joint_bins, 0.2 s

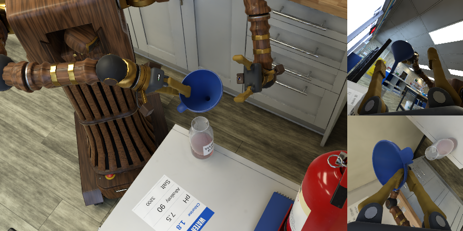R joints 106 -8 90 68 114 42 -78, 453 282 315, 8 78 -63, -45 -53 -72, 2. L joints 105 78 26 88 65 -104 -91, 409 446 255, 43 -56 71, -77 18 62, 100. Torso joints 282. Camera 1092 205 1187, -55 3 -83, 21 97 -10

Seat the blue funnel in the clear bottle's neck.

141 119 117 128 117 143 128 1 129 130 128 127 127 128 130 255 128
